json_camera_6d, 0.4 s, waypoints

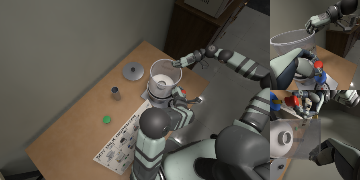R 237 -149 834, -59 0 81, -72 47 -52, 0, tips 11 31 104, 17 39 104, 2 44 105, -10 50 102. L 280 13 815, 60 0 80, 48 80 -37, 21, tips 12 -23 104, 19 -56 105, 5 -57 105, -8 -36 46. Base. Camera 1030, -3 -41 -91
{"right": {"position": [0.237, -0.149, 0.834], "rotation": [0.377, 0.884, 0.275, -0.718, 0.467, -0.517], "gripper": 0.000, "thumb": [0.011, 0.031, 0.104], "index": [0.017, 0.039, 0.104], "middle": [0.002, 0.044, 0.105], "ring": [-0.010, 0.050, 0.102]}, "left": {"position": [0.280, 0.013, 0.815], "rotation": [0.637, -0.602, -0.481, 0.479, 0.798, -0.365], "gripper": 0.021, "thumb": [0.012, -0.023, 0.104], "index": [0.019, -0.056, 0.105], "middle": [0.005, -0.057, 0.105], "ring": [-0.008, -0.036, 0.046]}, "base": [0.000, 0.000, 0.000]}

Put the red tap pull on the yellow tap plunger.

{"right": {"position": [0.236, -0.149, 0.834], "rotation": [0.375, 0.886, 0.273, -0.718, 0.464, -0.519], "gripper": 0.000, "thumb": [0.019, 0.070, 0.079], "index": [0.015, 0.017, 0.090], "middle": [0.004, 0.033, 0.098], "ring": [-0.009, 0.043, 0.099]}, "left": {"position": [0.282, 0.015, 0.824], "rotation": [0.653, -0.600, -0.462, 0.479, 0.800, -0.363], "gripper": 0.006, "thumb": [0.013, -0.042, 0.098], "index": [0.018, -0.044, 0.101], "middle": [0.005, -0.047, 0.101], "ring": [-0.008, -0.035, 0.047]}, "base": [0.000, 0.000, 0.000]}
